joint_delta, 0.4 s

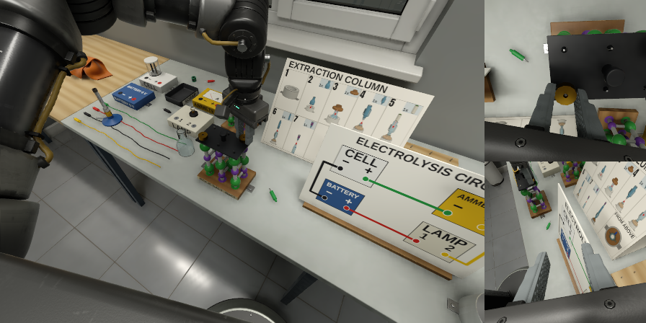R joints 131 84 -94 129 -60 32 -82, 417 -328 369, 39 66 -64, 86 -50 0, 41. L joints 115 11 -114 94 -69 23 138, 538 104 191, 0 0 -100, 56 83 0, 25. Torso joints 682. Base. Head 13 50. Camera 125 17 593, 62 14 -77, 22 -98 0

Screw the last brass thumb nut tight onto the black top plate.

R500498500499500500501500 L536486436513571527034476 B500500500
